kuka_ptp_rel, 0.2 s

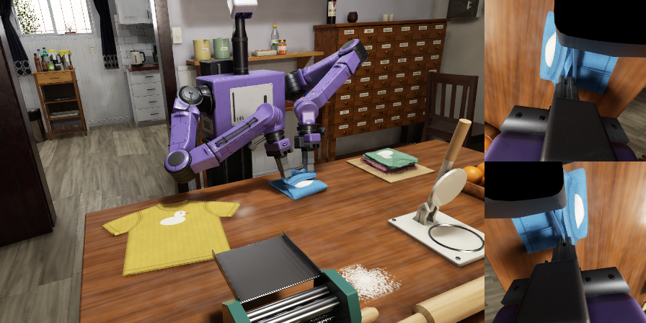R joints 48 30 122 127 -1 133 116, 409 -44 67, 28 13 -95, 96 -2 28, 4. L joints 125 30 52 128 -79 -58 20, 410 57 65, 27 -14 -95, -96 1 -28, 5. Torso joints 642. Base. Camera 1282 -696 531, -82 45 -35, 50 87 -5

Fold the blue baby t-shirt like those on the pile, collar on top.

R: PTP_REL {A1 -2.52, A2 1.14, A3 -2.16, A4 3.19, A5 -3.29, A6 -1.42, A7 2.51}
R: GRIP(0.0)
L: PTP_REL {A1 -0.59, A2 -1.33, A3 -1.19, A4 3.53, A5 -7.16, A6 -0.30, A7 7.99}
L: GRIP(0.0)
